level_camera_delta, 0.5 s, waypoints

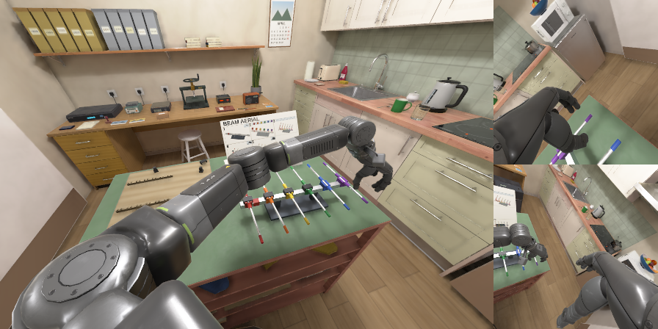R 373 37 176, 0 100 0, 62 0 79, 96, tips 15 -12 123, 21 106 124, 4 106 125, -13 107 122, -28 104 102. L 393 399 392, 0 100 0, -100 0 5, 49, tips 15 -15 124, 24 -78 125, 6 -79 125, -10 -40 66, -22 -39 59. Base. Head 38 36. Camera 556, -1 61 79, 100 2 0

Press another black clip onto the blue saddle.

R498500501 L306516521500534500501t500500500m500500500r500500500l500500500
